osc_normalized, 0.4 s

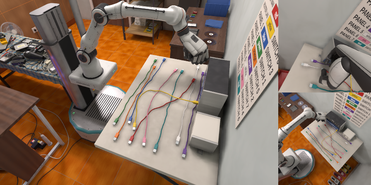R 811 42 97, 2 8 -100, 96 -29 0, 8, tips 24 45 154, 25 88 157, 9 62 105, -14 57 94, -31 55 84. Base. Camera 835 -800 698, -29 62 -73, 93 37 -5

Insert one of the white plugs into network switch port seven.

[0.193, 0.309, -0.310, -0.135, 0.015, 0.469, 0.88, 0.000, 0.000, 0.000, 0.000, 0.000, 0.000, 0.000, 0.000, 0.000, 0.000, 0.000, 0.000, 0.000, 0.000, 0.000, 0.000, 0.000, 0.000]
